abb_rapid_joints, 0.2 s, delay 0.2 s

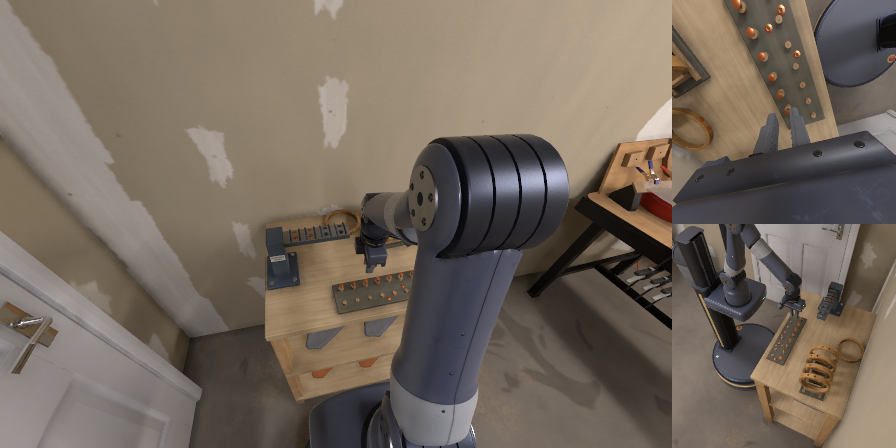R joints 4 23 103 0 50 -91, 445 -28 136, 8 0 -100, -99 7 -8, 18. Torso joints 539. Base. Head -10 43. Camera 22 140 711, 72 -12 -68, -17 -99 0
MoveAbsJ [4.4,23.0,103.1,0.4,49.6,-90.6], vmax, fine, tool0;
g_MoveTo 18.4;
Set_torso [539.5];
Set_base [0.0,0.0,0.0];
Set_head [-9.7,42.9];

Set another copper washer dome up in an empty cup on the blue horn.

MoveAbsJ [13.9,28.5,108.9,0.3,41.8,-98.0], vmax, fine, tool0;
Set_base [0.2,0.2,0.0];
